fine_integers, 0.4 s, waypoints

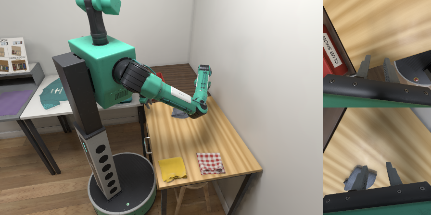R 667 -211 935, 0 -2 -100, 30 -95 2, 41. L 345 14 879, 32 2 -95, -88 -38 -30, 31. Base. Camera -340 -888 1739, 53 59 -62, 74 -67 -1
66698,-21100,93509,30847,4756,-74,4103,34549,1363,87876,-24233,16250,-3761,3062,0,0,0

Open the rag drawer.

70913,-23297,93909,31252,2721,-138,4103,34407,-1475,85876,-23712,16702,-4218,3061,0,-2,-2
